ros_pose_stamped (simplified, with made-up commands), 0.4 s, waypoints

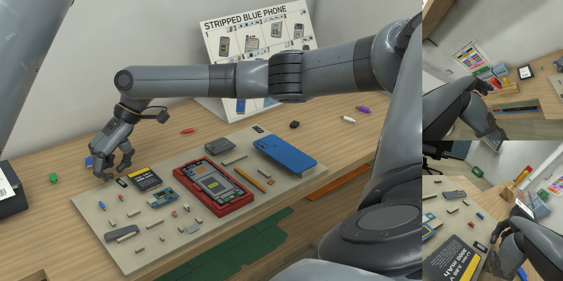R 684 -231 29, 0 -1 -100, 41 91 -1, 4, tips 17 31 108, 25 61 109, 6 44 75, -13 40 66. L 517 194 447, 0 0 -100, -100 0 0, 96, tips 17 13 122, 29 -106 123, 6 -107 125, -18 -107 121. Base. Camera 125 413 662, 36 -76 -55, -90 -43 1
right_pose: {position: {x: 0.6843, y: -0.2308, z: 0.0289}, orientation: {x: 0.210, y: 0.978, z: -0.005, w: 0.003}}
right_gripper: {position: 0.0043}
right_thumb: {thumb_x: 0.0167, thumb_y: 0.0315, thumb_z: 0.1080}
right_index: {index_x: 0.0252, index_y: 0.0608, index_z: 0.1094}
right_middle: {middle_x: 0.0056, middle_y: 0.0438, middle_z: 0.0746}
right_ring: {ring_x: -0.0131, ring_y: 0.0405, ring_z: 0.0661}
left_pose: {position: {x: 0.5168, y: 0.1939, z: 0.4466}, orientation: {x: -0.707, y: 0.707, z: 0.000, w: 0.000}}
left_gripper: {position: 0.0960}
left_thumb: {thumb_x: 0.0169, thumb_y: 0.0126, thumb_z: 0.1220}
left_index: {index_x: 0.0291, index_y: -0.1060, index_z: 0.1235}
left_middle: {middle_x: 0.0056, middle_y: -0.1069, middle_z: 0.1246}
left_ring: {ring_x: -0.0180, ring_y: -0.1070, ring_z: 0.1210}
base: {forward: 0.0000, left: 0.0000, turn_left: 0.000}

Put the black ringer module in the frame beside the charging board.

right_pose: {position: {x: 0.6845, y: -0.2308, z: 0.0217}, orientation: {x: 0.210, y: 0.978, z: -0.005, w: 0.005}}
right_thumb: {thumb_x: 0.0168, thumb_y: 0.0315, thumb_z: 0.1080}
right_index: {index_x: 0.0247, index_y: 0.0609, index_z: 0.1094}
right_middle: {middle_x: 0.0056, middle_y: 0.0439, middle_z: 0.0739}
right_ring: {ring_x: -0.0133, ring_y: 0.0405, ring_z: 0.0658}
left_pose: {position: {x: 0.5168, y: 0.1940, z: 0.4466}, orientation: {x: -0.707, y: 0.707, z: 0.000, w: 0.000}}
